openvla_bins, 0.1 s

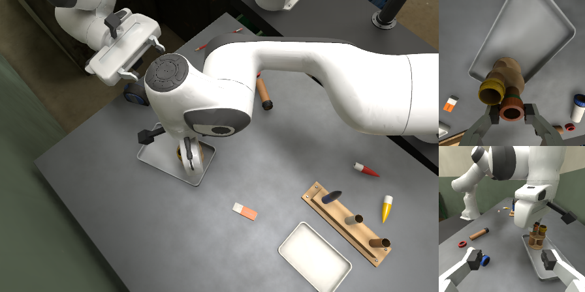R -176 -206 689, 82 52 -22, -57 78 -26, 80. L -69 -14 687, 4 34 94, -19 -92 34, 31. Camera 1591, -4 -34 -94

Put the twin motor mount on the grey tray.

128 128 128 128 128 128 255 128 128 128 128 128 128 154
